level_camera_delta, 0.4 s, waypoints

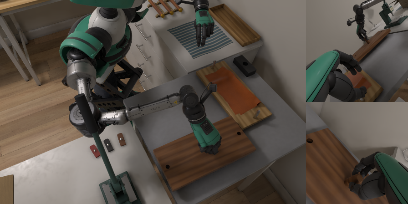R 188 807 376, 0 100 1, 66 1 -75, 12, tips 18 36 124, 23 65 124, 3 62 122, -10 40 66, -21 39 60. L 209 763 850, 3 87 -50, -4 50 87, 34, tips 15 -22 124, 23 -71 125, 6 -72 125, -10 -40 66, -22 -39 59. Base. Camera 1784, 0 82 57, 100 0 0

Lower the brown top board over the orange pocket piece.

R484445504499470500488t501525489i499487496m501490494r500500500l501500499 L499499501500500500501t500500500i500499500m500500500r500500500l501500499 B500500500
